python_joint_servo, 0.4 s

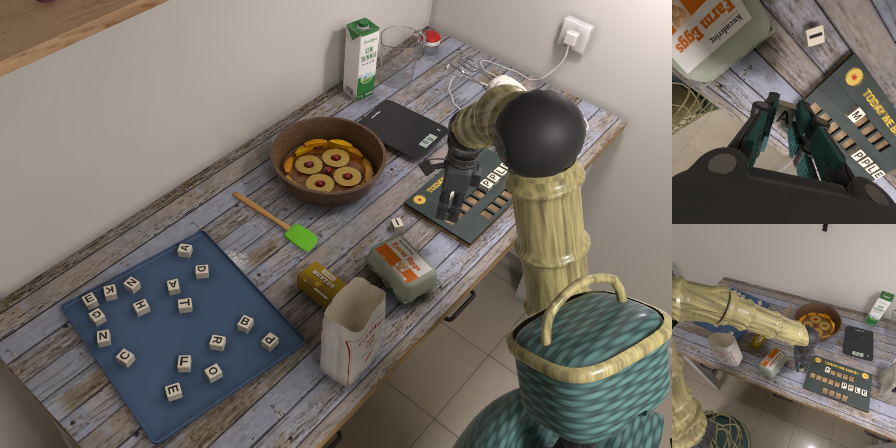R joints 161 -2 -50 124 22 -48 -80, 446 -555 121, 1 1 -100, 29 -96 -1, 23. Torso joints 481. Base. Camera 147 506 1217, 33 -59 -74, -85 -52 4
arm.servo_j([2.816, -0.034, -0.868, 2.164, 0.390, -0.829, -1.401])
arm.gripper.move(0.023)
torso.move(0.481)
base.move(0.000, 0.000, 0.000)

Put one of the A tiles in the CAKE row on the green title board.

arm.servo_j([2.763, 0.073, -1.022, 2.064, 0.385, -0.853, -1.347])
arm.gripper.move(0.000)
base.move(0.000, 0.000, 0.001)
